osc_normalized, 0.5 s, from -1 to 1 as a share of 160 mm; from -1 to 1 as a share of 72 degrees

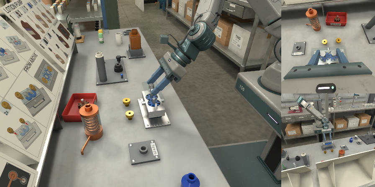R 579 20 916, 69 3 -73, 5 -100 0, 55. Base. Camera 681 594 1296, -8 -81 -57, -99 13 -4

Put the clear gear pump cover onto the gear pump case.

[0.001, 0.004, -0.026, 0.000, 0.001, -0.007, 0.18, 0.000, 0.000, 0.000]
